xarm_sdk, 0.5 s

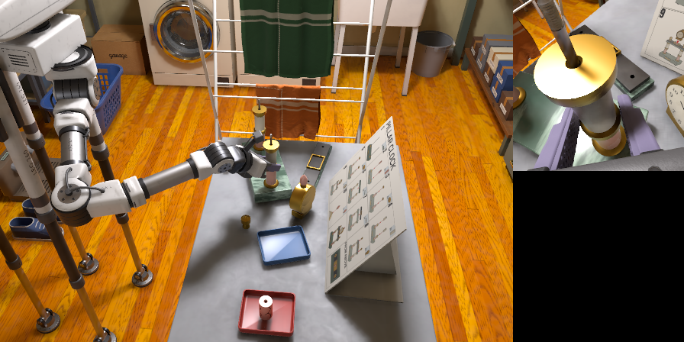R 772 84 122, 42 71 -57, 86 -51 0, 39. Camera 1057 -924 1005, -23 72 -66, 96 29 -2
arm.set_servo_cartesian([772.4, 84.0, 122.2, 179.8, -55.5, 59.5])
arm.set_gripper_position(303)

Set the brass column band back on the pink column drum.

arm.set_servo_cartesian([772.7, 82.2, 121.3, 179.8, -55.1, 59.4])
arm.set_gripper_position(511)
